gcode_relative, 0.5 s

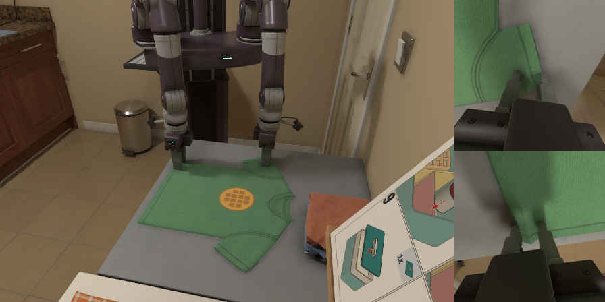R 411 -123 814, 0 0 -100, 93 -36 0, 29. L 435 161 815, -1 0 -100, -93 36 0, 29. Base. Camera 1300 -109 1424, -83 13 -54, 15 99 1

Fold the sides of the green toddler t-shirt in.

T1 G91 G1 X-0.5 Y0.3 Z-0.1 A0.0 B-0.3 C-0.2 S24.0
T2 G91 G1 X0.4 Y0.0 Z-0.3 A0.4 B-0.1 C0.0 S24.2
